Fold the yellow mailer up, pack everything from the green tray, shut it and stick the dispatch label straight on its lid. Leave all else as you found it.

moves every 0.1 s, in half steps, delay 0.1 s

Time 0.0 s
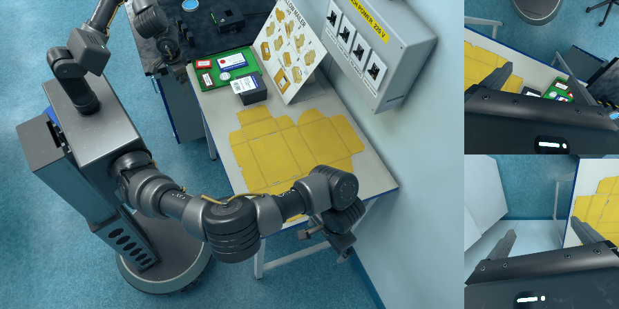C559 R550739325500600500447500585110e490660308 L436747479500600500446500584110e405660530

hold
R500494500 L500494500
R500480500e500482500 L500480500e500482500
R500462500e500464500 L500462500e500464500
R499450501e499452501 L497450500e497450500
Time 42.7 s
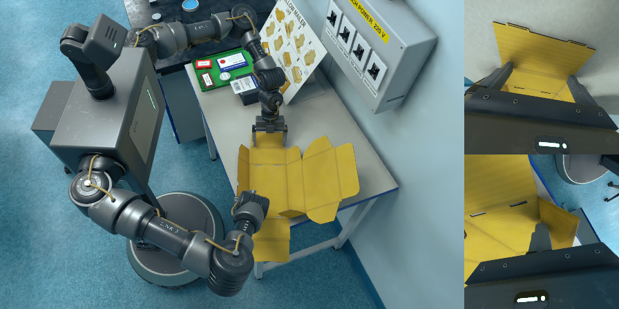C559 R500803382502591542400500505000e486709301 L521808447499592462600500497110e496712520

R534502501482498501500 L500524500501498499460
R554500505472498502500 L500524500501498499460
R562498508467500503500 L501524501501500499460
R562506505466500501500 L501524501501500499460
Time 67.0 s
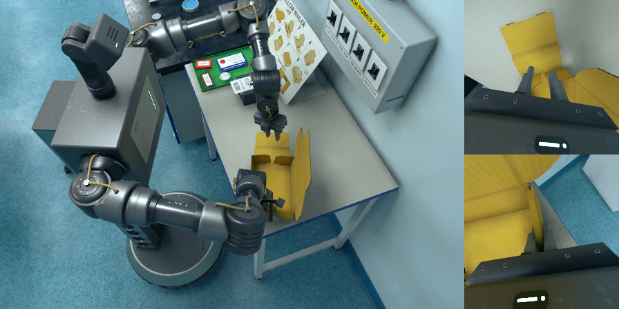C559 R524804368550587496493499400010e495703323 L523782442513599495581486443031e506683495

R500532500500500500500 L496512561510562499500
R501536499 L502518558512562495497
R501534499 L506522557513562493500
L508524556513560491497e485524546
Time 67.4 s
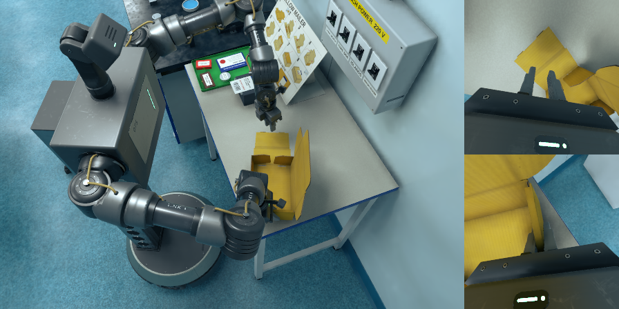C559 R524805368547588497493500400010e494706320 L522785456514599497543492410025e502682507

L506526551513560491500e485526543
L506530551513560491497e482528546
L508546547512552492500e484544542
L505562538509538495497e487554533
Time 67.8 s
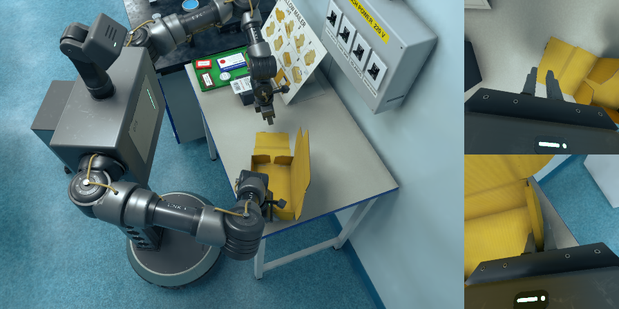C559 R524805368546589496493499400010e494706320 L522790466519598499507498400019e500686514

L506574524504522496500
L507572513501508499497
L505548506
L503518500500500500497
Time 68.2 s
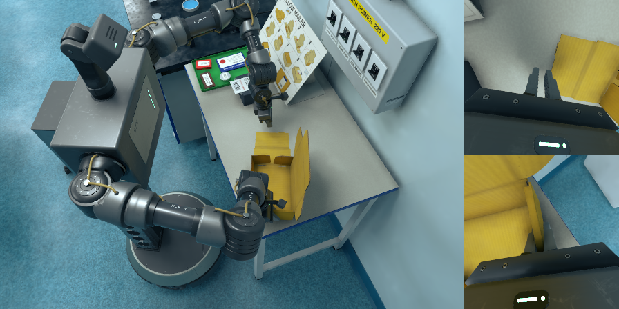C559 R524805368546589496493499400010e494706320 L523804471521598499494501400013e498697519

hold
L503500497500500500497
hold
L506502500500500500497
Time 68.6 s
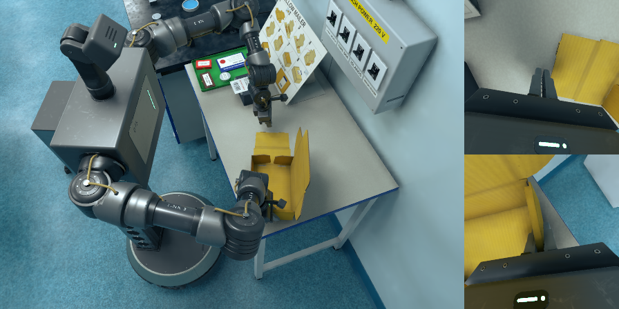C559 R524805368546589496493499400010e494706321 L522804471521598499493501400004e498699519

L507506499
L509520498
L510532493500498503500
L510534491
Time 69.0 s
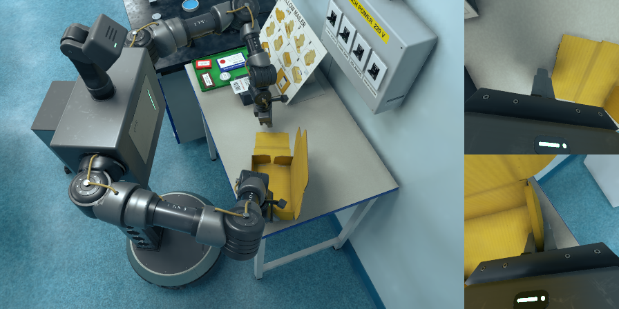C559 R524806368545589496493499400010e494706320 L523807470521598499494500400000e498701518

L508526488
L505514485
L504510478
L503510470
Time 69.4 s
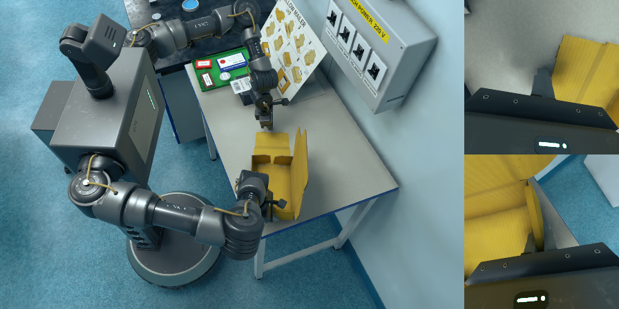C559 R524806368545589496493499400010e494706320 L524809470521598500494501400000e499703516

L503510468
L504502472
L504494480496502501500
L505484487490500501500
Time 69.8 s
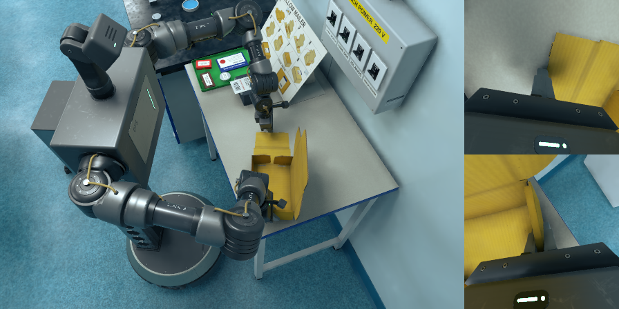C559 R524806368545589496493499400010e494706320 L524809466520598500494502400000e500703513

L502474487482500501500
L502474485472500502500
L502478485464500503500
L502484485459500503500e452504574
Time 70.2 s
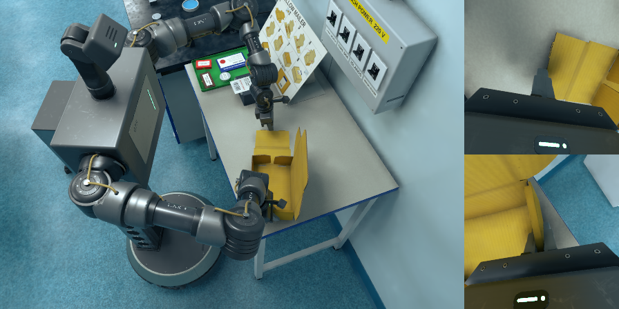C559 R524806368545589496493499400010e494706320 L524805466520597488494489401000e497701520

L502488485459500503500e450514567
L504492483459502503500e452522557
L501494480459502503500
L502488476459500503500
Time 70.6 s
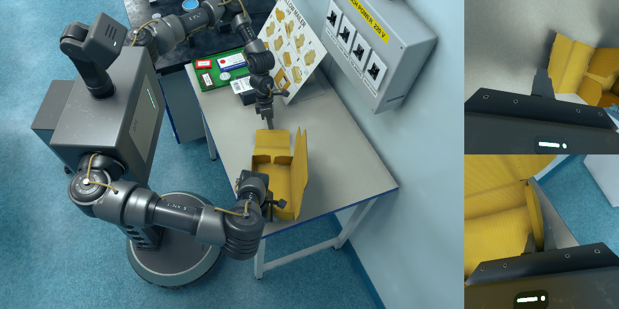C559 R524806368545589496493499400010e494706320 L524802464518589459495459409000e485705537

L500482470459500503500
L503472465459500503500
L503464462460500501500
L502462455466500501500
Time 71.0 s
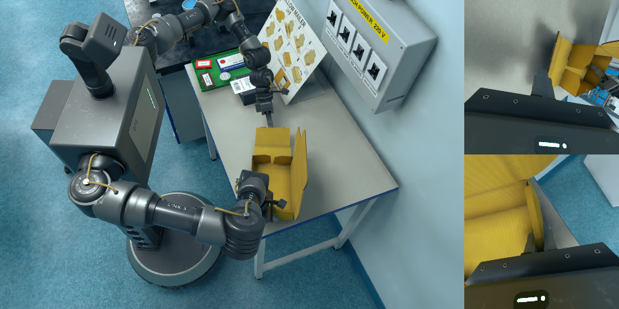C559 R524806368545589496493499400010e494706321 L523798459517577439496438421000e480708542

L501464445472500502500
L500466438483502502500
L500466438
L500468441497500500500e525488480
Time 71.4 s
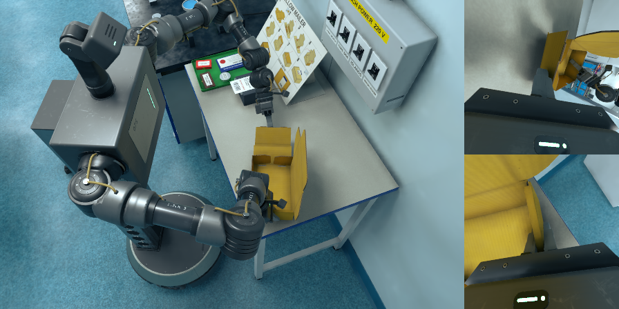C559 R524806368545589496493499400010e494706320 L523790449516566427496426433000e478711543

L501474448
L501486466
hold
hold
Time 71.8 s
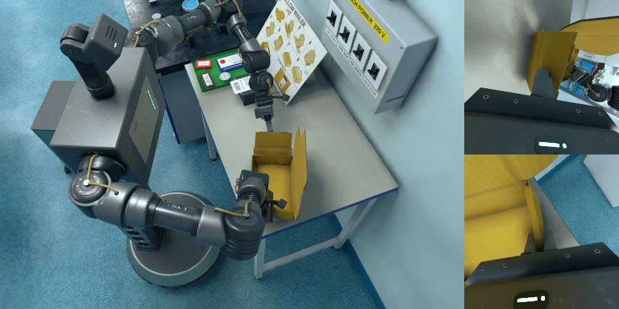C559 R524806368545589496493499400010e494706321 L522785440517565426496426433000e482709539

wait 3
L503502497
hold
hold
L503502497
hold
hold
L503502497501500501540
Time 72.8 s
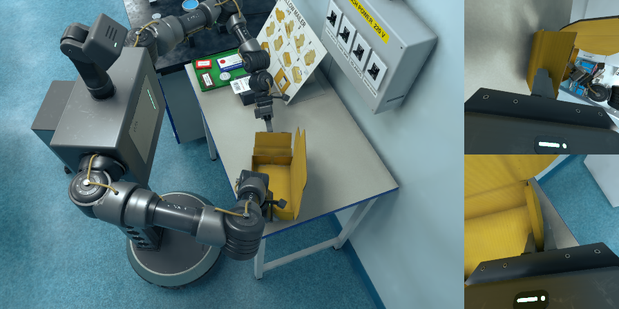C559 R524806368545589497494499400009e494706320 L522785440517565426496426433000e482709539

L504502499501500501540
L504502499499500501540
L506502497499500501535
hold
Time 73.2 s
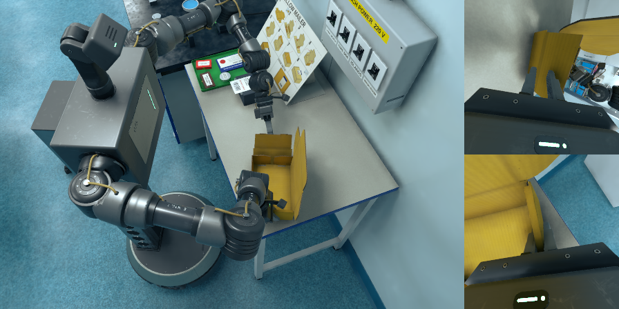C559 R524806368545589497494500400009e494706320 L522785440516566426496426433029e482709539

hold
L504502499
hold
L504506496497500500500
L503512492493500501500
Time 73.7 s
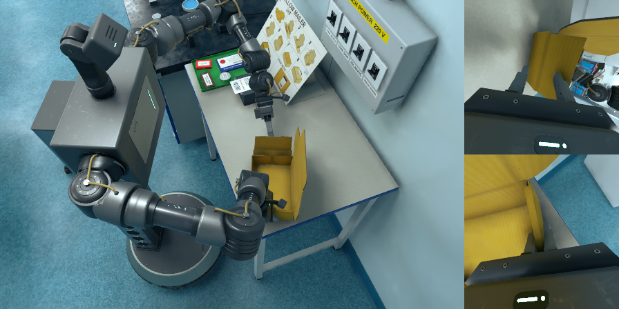C559 R524806368545589497494499400009e494706320 L522785440516565426496426433050e482709539

L502518487490500501500
L502518485490500501500
L502522482490500501500
L502528479490500501500
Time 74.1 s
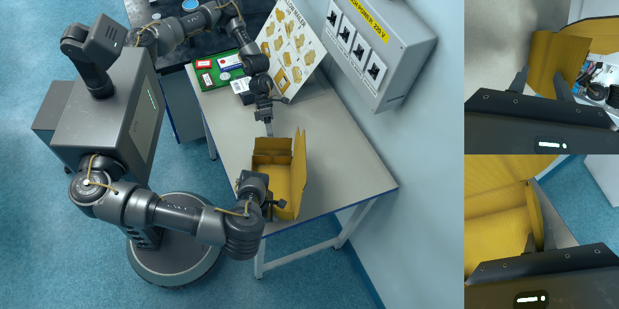C559 R524806368545589497494499400009e494706320 L521787438516561422496422438050e482713538

L501530469493500501500
L500522456499500501500
L502510446504500502500
L502498443508500500500
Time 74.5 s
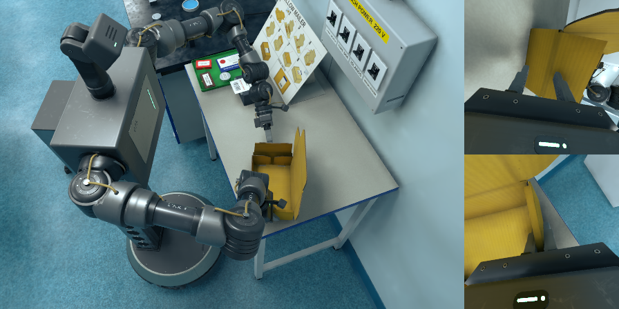C559 R524806368545589497494499400009e494706320 L521792431515557419497419442050e485719533

L502494452516500499500
L500496462523500498500
L502504476534500499500e545458451
L503510489540500499500e546452444
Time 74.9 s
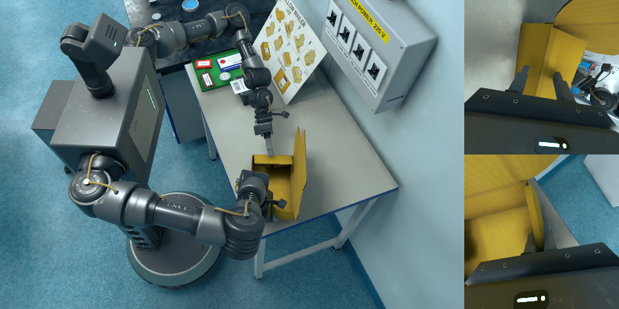C559 R524806368545589496493499400010e494706320 L520791424516564425496425434050e490717528

L505510493540500499500e545454437
L504514496540500499500e544456430
L504516499540500499500e543456423
L504518499541500497500
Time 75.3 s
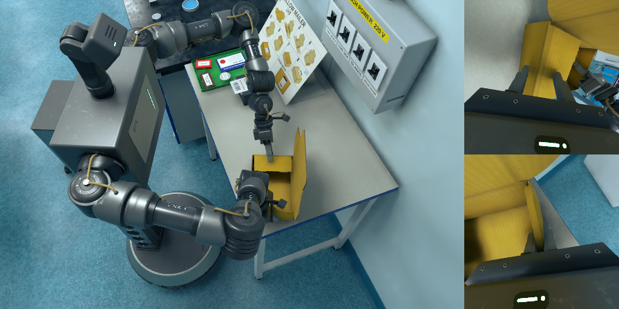C559 R524806368545589496493499400010e494706320 L520792422517581444495444417050e499707516

L506518500541500497500
L506520503541500497500
L510522505539498492500
L517524504536496483500
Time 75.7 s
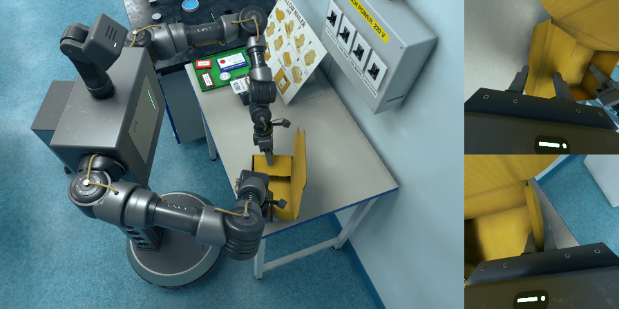C559 R524806368545589496493499400009e494706321 L520795422518593468494468405050e506700499

L524526505529494476500
L529528505525496471500
L532528506523496468500
L537528504520496468500
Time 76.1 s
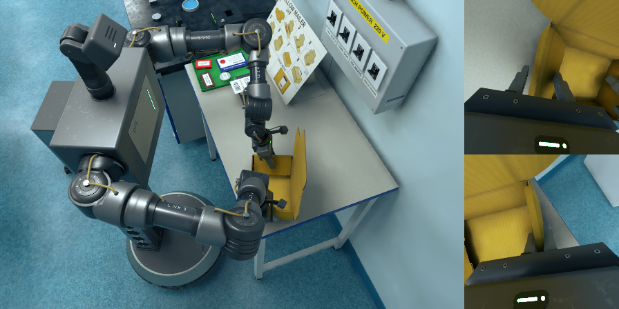C559 R524806368545589496493499400009e494706321 L523799423533593488494489401050e509700482

L530522503514498474500
L518514502
hold
hold
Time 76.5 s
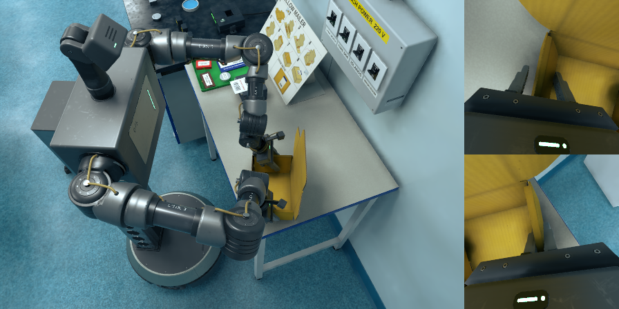C559 R524806368545589496493499400009e494706321 L528803423549587497494499400050e509703472

hold
L506504503500500500460
L505504506500500500460
L505504506500500500460
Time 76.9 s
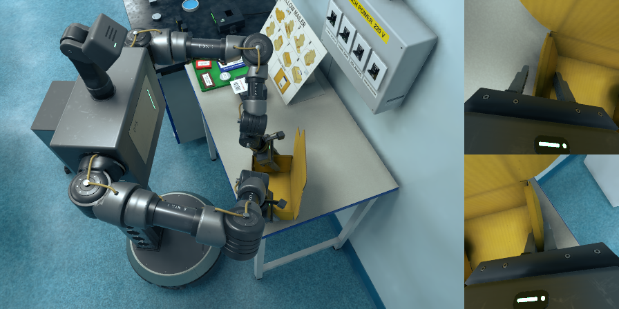C559 R524806368545589496493499400009e494706321 L528803423550587496494499400050e509704472

hold
L504504504503500500465
hold
hold
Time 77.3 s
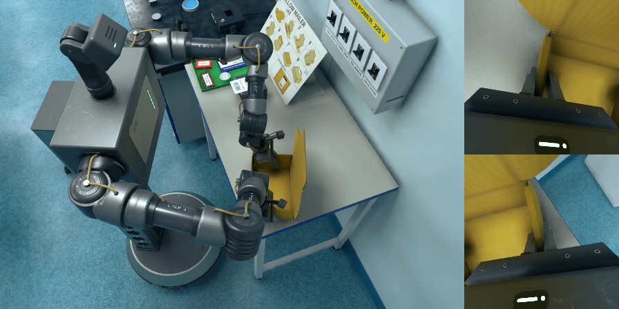C559 R524806369545589497494500400010e494706321 L528803424550587495494498400019e509704473

hold
hold
hold
hold
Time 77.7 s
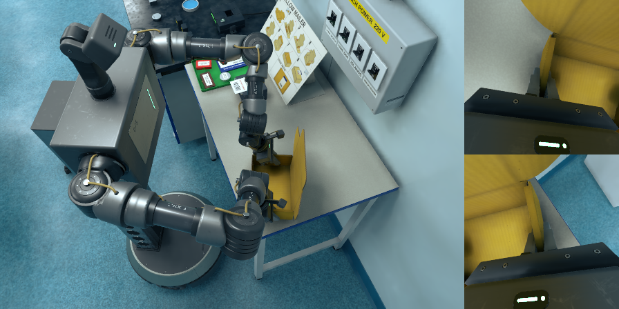C559 R524806369545589497494499400010e494706321 L528802425550587497494500400009e509703473

L504516496499500501508
L504524496e497510494
L504534496e496518493
L506540495e496528496
L504530496500500500508
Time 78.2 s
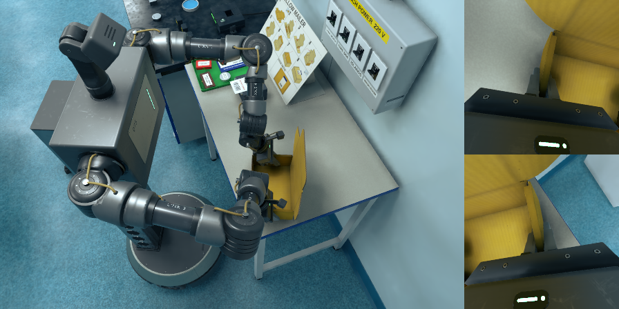C559 R524806369545589497494499400010e494706321 L528805425549587497494500400010e509704472

L506526495
L507524496499500496500
L509522495
hold
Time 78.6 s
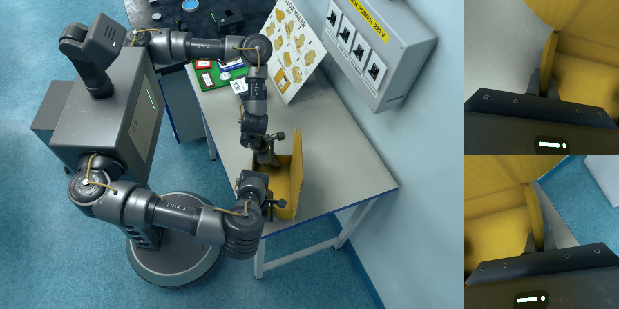C559 R524806369545589497494499400010e494706321 L528805425547588498494501400010e509704472

hold
hold
L506504497500500500500
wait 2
L506504497
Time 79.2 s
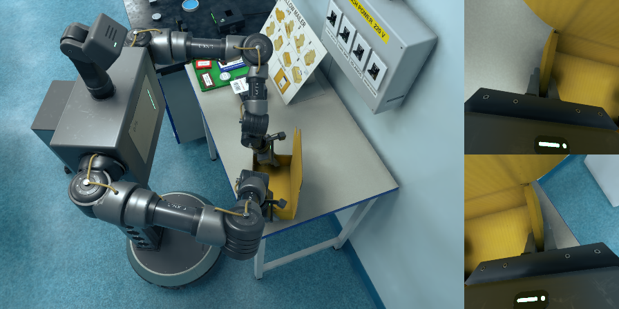C559 R524806368545589496493499400010e494706321 L528805425546589498494500400010e509704473

L503502497500500500500
hold
hold
hold
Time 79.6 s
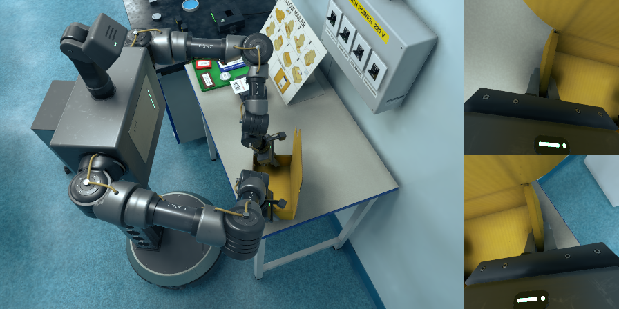C559 R524806368545589496493499400010e494706321 L528805425546589498494500400010e509704473

hold
R504526496499500487531 L504502499500500500540
L504502499500500500540
L504502499501500499540
L504504499501500499540
L503504497500500500540
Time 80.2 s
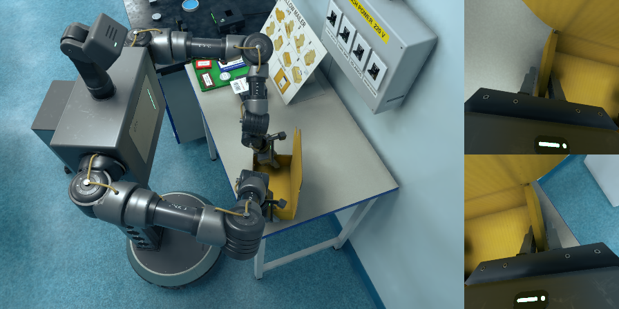C559 R524806368545589496493499400028e494706321 L528805425546589498494501400032e509704473

L504504499500500500540
L504504499500500500540
L504504499500500500533
hold
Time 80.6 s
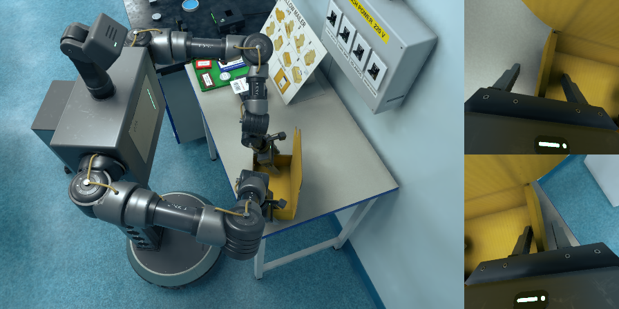C559 R524806368545589496493500400041e494706321 L528805425546589498494501400090e509704473

hold
hold
hold
R504510496 L506490497499498493500
R506482497 L507470496499498490500
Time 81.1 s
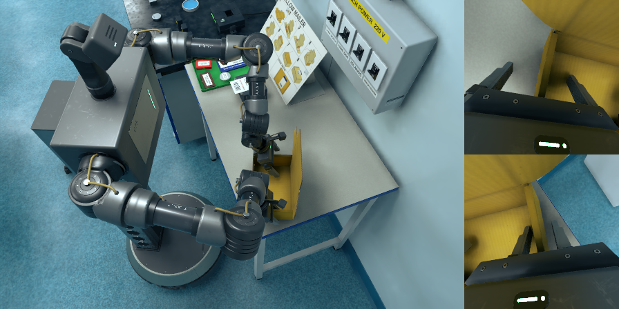C559 R524806368545589496493500400041e494706321 L528805425545589497494500400109e509704473

R506446497 L506442495
R503414500 L501412499
R499400496499496496500 L494406514
R495406488499488501500e491420473 L490426536500498503500e497436535
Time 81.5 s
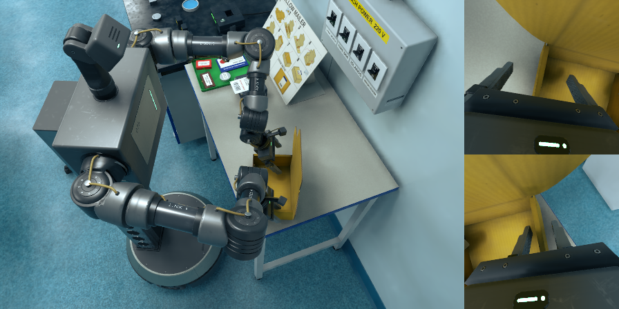C559 R525796368549587496493500400041e495700320 L529794424549587497494500400109e509696473

R494422470495476510500 L487456566498496507500e493452563
R494440446495464518500 L483480597498492510500
R492452432496452522500 L478494621500492511500
R487456427495446524500 L475498632498492513500
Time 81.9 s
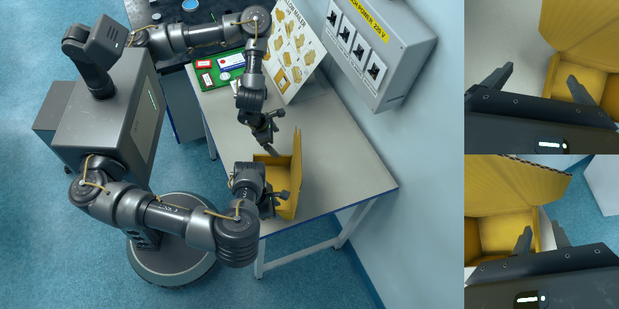C559 R523780362544590501509497400041e490685309 L526783436546589498497499400109e508685486

R485456424495444524500 L472498638498490513500
R485454424495444524500 L474498640498490513500e439496646
R483454423493444525500 L478500642498490513500e426496638
R485458422493444525500 L484500637498490513500e414502634
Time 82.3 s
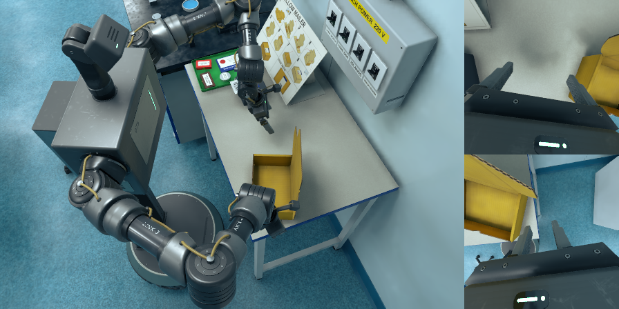C559 R520769345523596513550499414041e475676286 L521782468537593500505498400109e495684523

R486462423495448524500 L489502638499490514500e400524633
R488464437495456521500 L493500640499490514500
R490476457497470514500 L493502643499490514500
R497488481497484506500 L496500640498490513500
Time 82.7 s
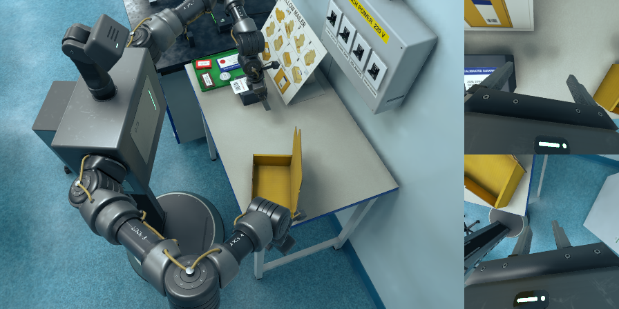C559 R517762331505599514574506433041e471671283 L519782492529596501511498401109e479688543

R497500494499496501500 L489502638498488515500
R500502500 L477500635498488515500
L461500631499490514500e420508543
L444500628499490514500e419510539
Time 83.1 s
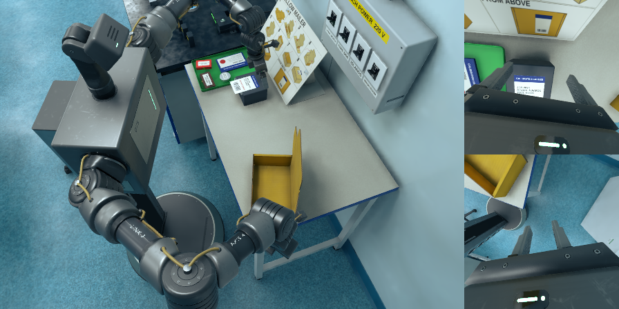C559 R517760329502599513578507438041e471670283 L516782521519598501519497402109e460690557

L430498619499490514500
L416498613499488514500
L409500605499490514500
L405502601499490514500
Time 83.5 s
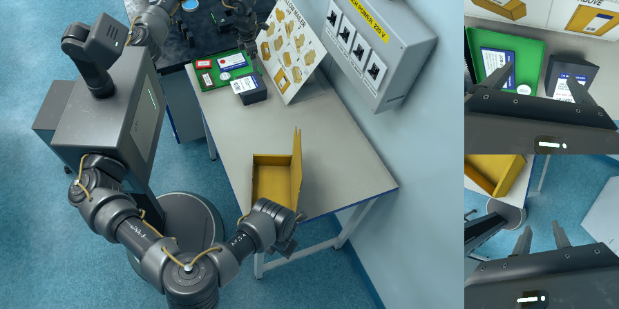C559 R517761329502599513578507438041e471670283 L503782546509600500526498404109e442693565

L413516588500492511500
L431536569500492508500
L457558545501494507500
L478572523
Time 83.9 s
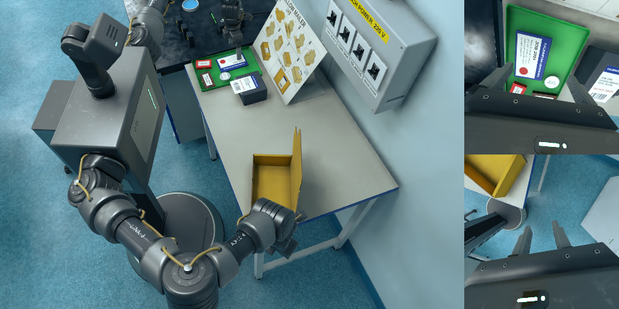C559 R517760329502599513578507438041e471670283 L485785564501600499532499405109e427698568

L495560507
L499532501
hold
hold
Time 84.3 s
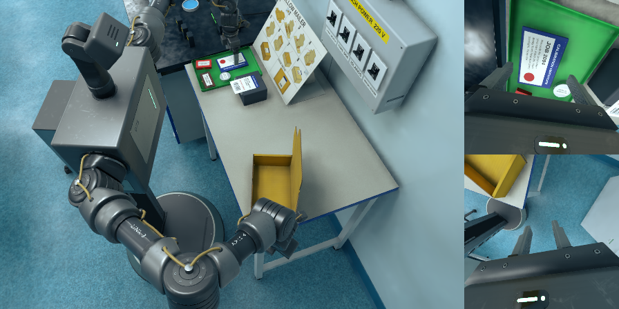C559 R517761329502599513578507438041e471670283 L483797567499600500533500406109e429699568

hold
hold
R500500500 L500500500
R497498500 L497498500
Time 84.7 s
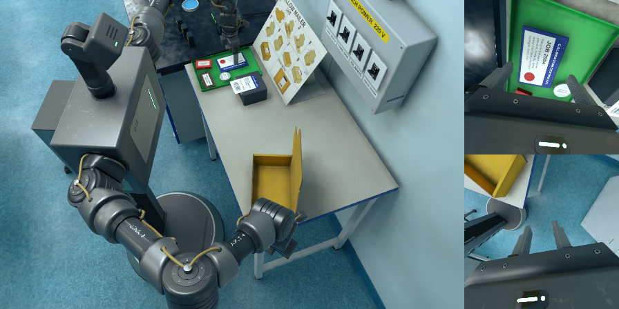C559 R517760329502599513578507438041e471670283 L482796567500600500533500406109e429699568

hold
hold
R499498499
hold
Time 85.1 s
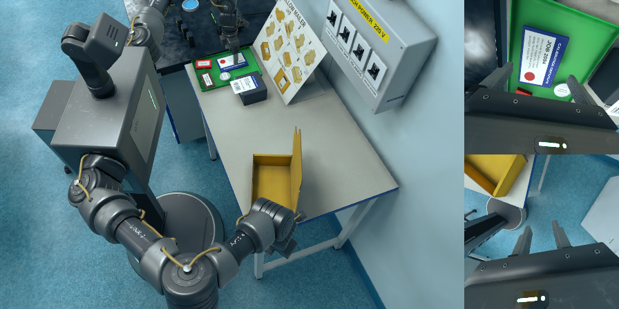C559 R516760329502599513578507438041e471670283 L482796567500600500533500406109e429699568

R500500500
L501514501
L498536504
L498548504500502500500
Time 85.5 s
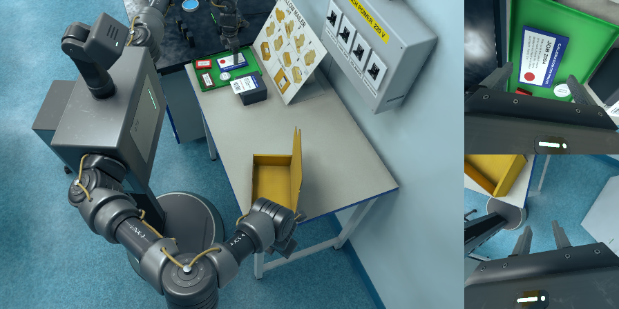C559 R516760329502599513578507438041e470670283 L482797567499600500533500406109e429699568

L500542503e513508496
L501532501e510510496
L499530501e510508496
L497522500e509502498
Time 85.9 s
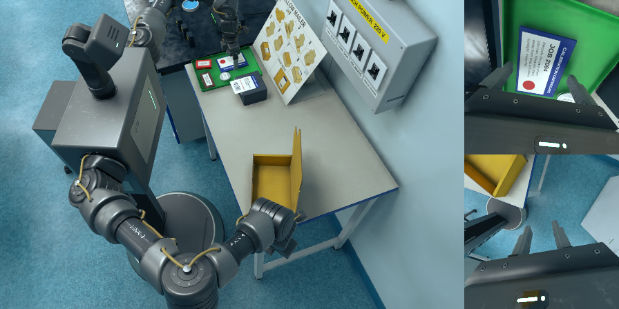C559 R517760329502599513578507438041e470670283 L482806568499600500533500405109e433700567

Le503502497
hold
hold
hold
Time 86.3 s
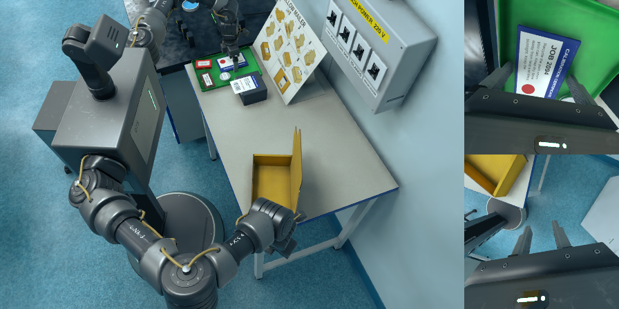C559 R516760329502599513578507438041e470670283 L482809568499600500533500405109e434701567

L501500499499500499496
hold
L500500500500500500496
hold
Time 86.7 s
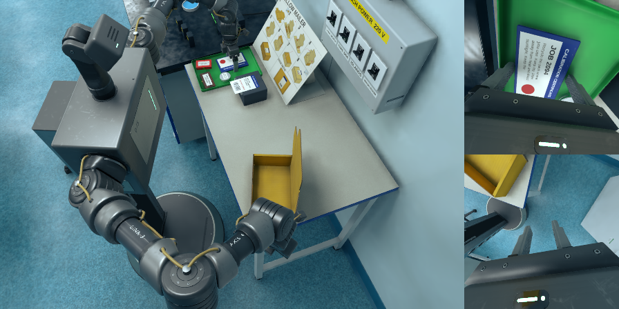C559 R516760329502599513578507438041e470670283 L482809568500600500533500405101e434701567

L500500500500500500496
hold
L500500500500500500496
hold
